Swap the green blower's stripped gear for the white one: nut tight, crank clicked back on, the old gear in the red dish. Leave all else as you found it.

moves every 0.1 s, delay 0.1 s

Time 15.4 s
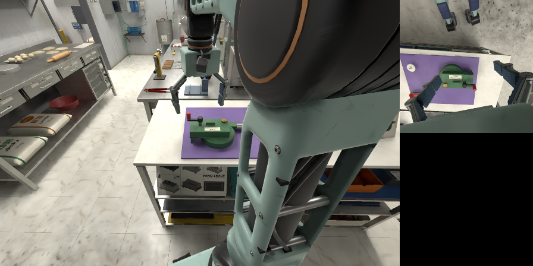C541 R501573364500600500405500468138e521502278

hold
B501498497
B503493490
B507485481
B510478471
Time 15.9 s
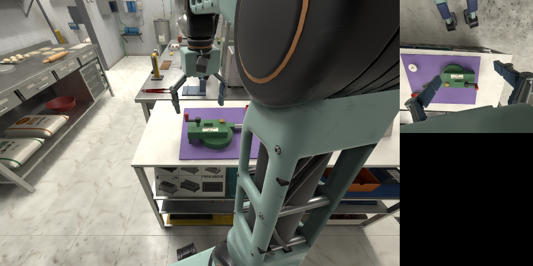C541 R502573364500600500405500468138e520502278

B512473464
B513470459
B514467456
B514466454
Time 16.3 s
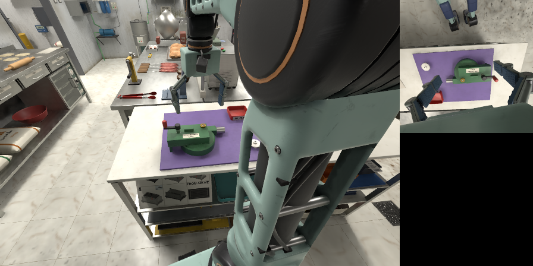C541 R501573364500600500405500468138e519502276

B514467455
B513471460
B511475466
B509480474
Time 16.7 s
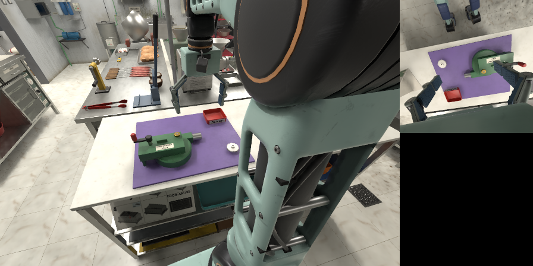C541 R501573364500600499405500468138e519502277

B506487482
hold
hold
hold
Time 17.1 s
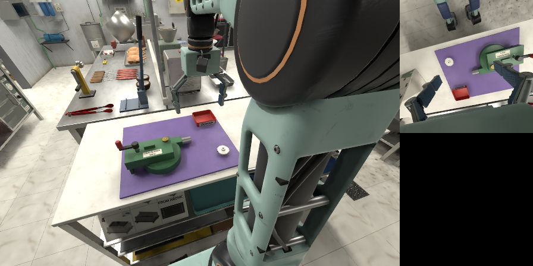C541 R501573364500600499405500468138e521502278

hold
hold
hold
R491502500500506500460
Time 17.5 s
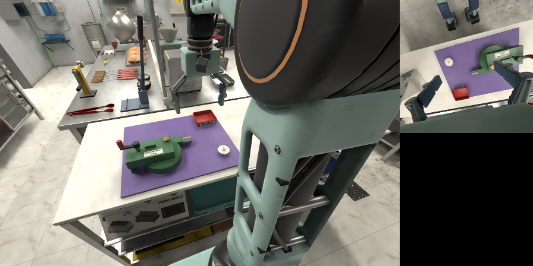C541 R501573364500600500405500468138e521502278

R482505499500512500460
R476507499500515500460
R474507499500517500460
R472506499500518500460
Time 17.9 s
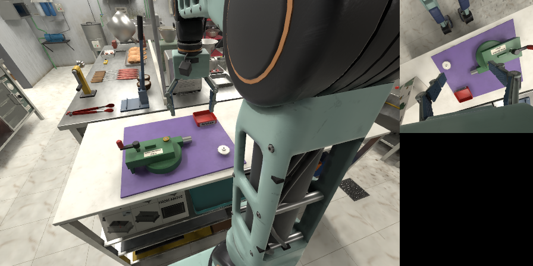C541 R494575363500600499401500486110e519503279

R472507499500518500460
R472507499500518501460
R473507499500518501460
R473507499500517500460
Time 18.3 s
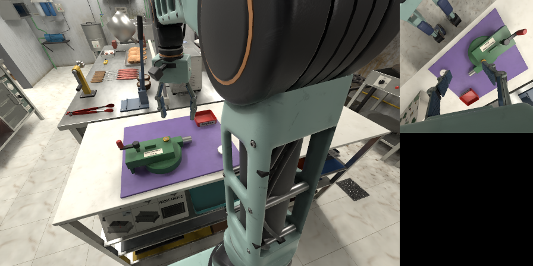C541 R481578363500600499401500514082e515503282

R472507500501518500500
R472507499501518501500
R473507499500518501500
R473507499500518501500
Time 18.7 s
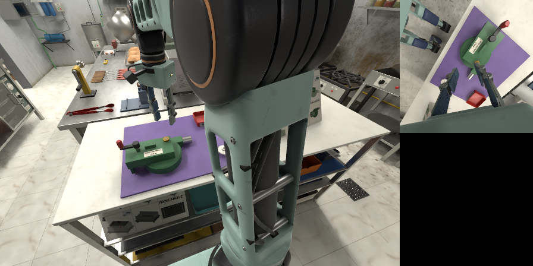C541 R469581362500600500408500540048e510505284

R472507499500518500500
R473508498500518500500
R473508499500518501500
R474509499500518501500
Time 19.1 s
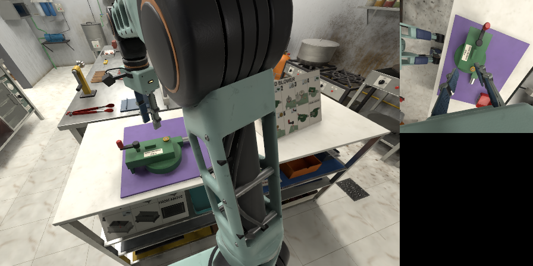C541 R457585362501600500423501564048e504507287

R475511500500517500500
R477514500500517500500
R478515500501518501500
R480516499501518501500
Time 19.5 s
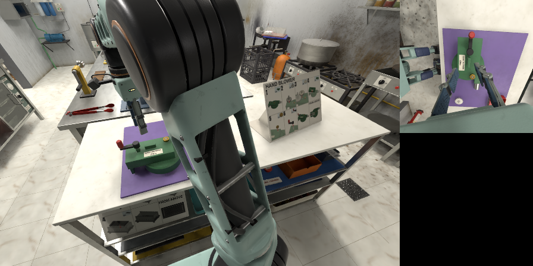C541 R446590362501600499443501582048e497510290

R481518499500518501500
R484518499500515500500
R489514500500512500500
R494507499
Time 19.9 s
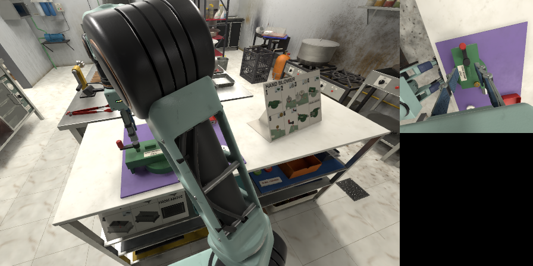C541 R439597361501600500465500594048e491512291

R498502500
hold
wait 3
R500500500500501500500
hold
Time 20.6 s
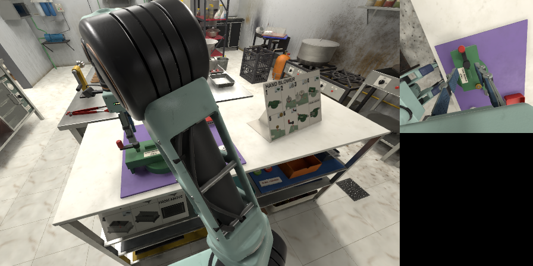C541 R438598361500600500468500595048e490513292

hold
R500512500
R500522500
R500524501500501500500
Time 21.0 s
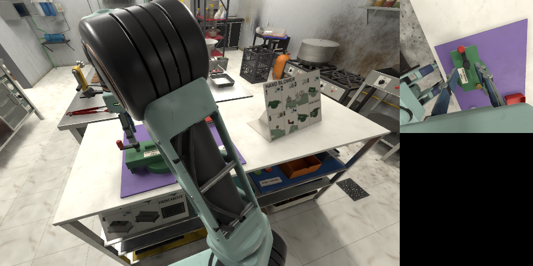C541 R438600361500600500469500595048e489513292

R500519501
R500517500
R500515500
R500509500
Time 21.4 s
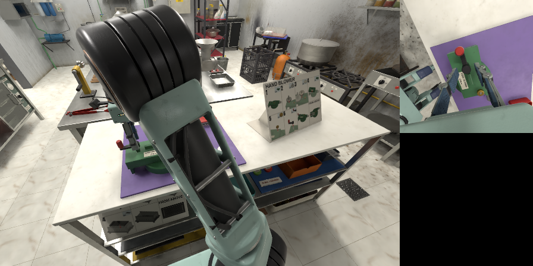C541 R438610361500600500470500595048e487514293

hold
hold
hold
hold
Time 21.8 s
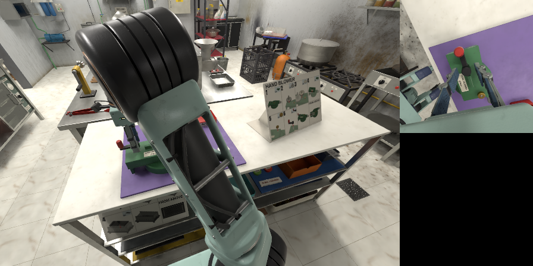C541 R438612361500600500470500595048e487515293

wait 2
R500500500500500500460
R500500500500500500460
R500500500500500500460
R500500500500500500461
hold
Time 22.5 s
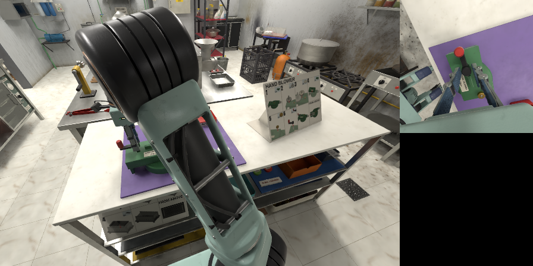C541 R438612361500600500470500595026e487515293

hold
hold
hold
R500497500
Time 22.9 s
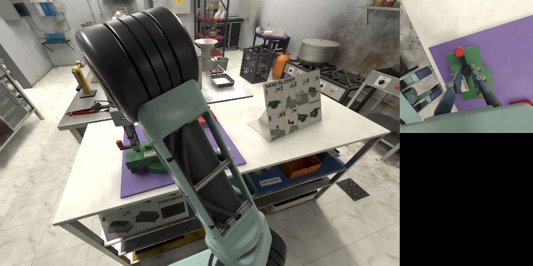C541 R438612361500600500470500595024e487515293

R500490500
R497484506
R494483518
R490493532e482517519
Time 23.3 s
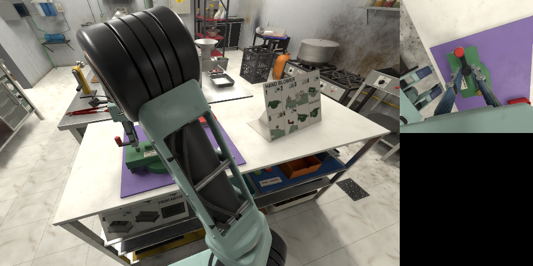C541 R437607363500600500470500595024e487515294

R486502544500499500500
R484511548
R485519548
R487530539
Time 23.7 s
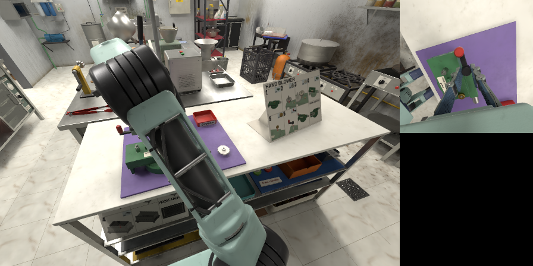C541 R431609382501600499469501595024e478526306

R491542525
R495546513
R498542505
R500529501
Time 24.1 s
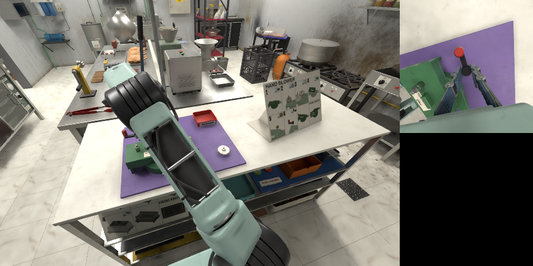C541 R428627391500600499469501595024e473540317

R500513500
hold
hold
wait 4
R500510500
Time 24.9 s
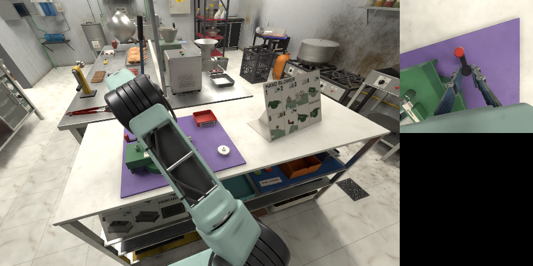C541 R428632392500600500469500595024e472541318

R500519500
R500519500
R500512500
R500506500
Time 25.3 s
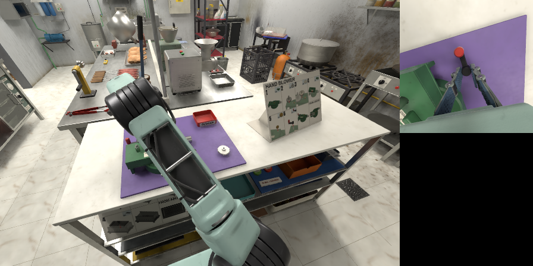C541 R428638391500600500469500595024e471543319

hold
hold
R500500500500500500517
hold
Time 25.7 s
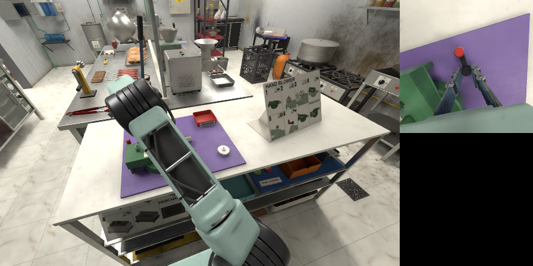C541 R428640392500600500469500595024e470544319

hold
hold
R500498500
R500484500500501500500
